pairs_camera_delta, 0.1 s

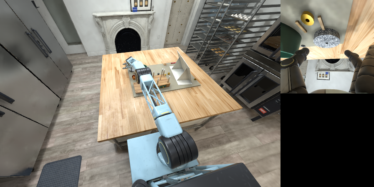R -120 -389 1365, -1 -4 100, -100 -4 -1, 116, tips 0 -71 176, 30 125 157, 0 68 178, -30 123 158. Base. Camera 1793, 0 -64 -77

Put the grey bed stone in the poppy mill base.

position x=+1 y=+3 z=+8 rotation rx=+0.5 ry=+0.4 rz=-0.3 grip=-1 thumb thumb_x=+0 thumb_y=+0 thumb_z=+0 index index_x=+0 index_y=+0 index_z=+0 middle middle_x=+0 middle_y=+0 middle_z=+0 ring ring_x=+0 ring_y=+2 ring_z=-2 | base forward=+0 left=+0 turn_left=+0.0
